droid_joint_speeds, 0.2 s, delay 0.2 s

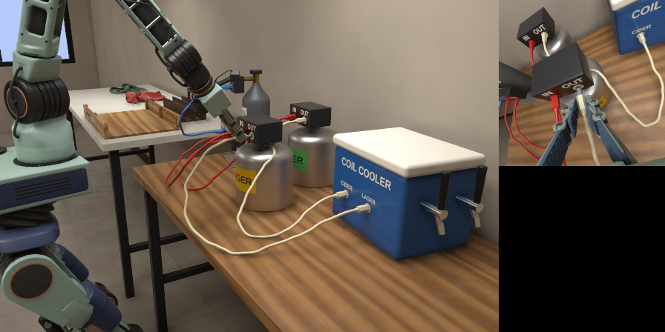R joints 67 14 35 131 70 22 95, 490 -167 243, 64 12 -76, -14 -95 -27, 17. Torso joints 355. Base. Camera -205 -1123 542, 58 75 -32, 79 -61 -1

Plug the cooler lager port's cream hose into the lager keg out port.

[-0.06, 0.04, -0.03, -0.07, -0.08, -0.02, 0.10, 1.00, 0.000, 0.000, 0.000, 0.00]
